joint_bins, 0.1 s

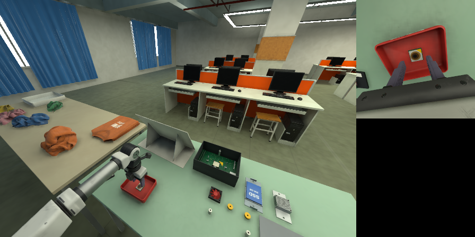R joints -95 83 94 113 98 89 2, 596 285 55, 0 1 -100, -33 -94 -1, 50. Torso joints 655. Base. Camera 259 15 670, 85 14 -51, 16 -99 0

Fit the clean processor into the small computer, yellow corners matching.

128 131 125 120 124 129 140 116 128 128 128 128
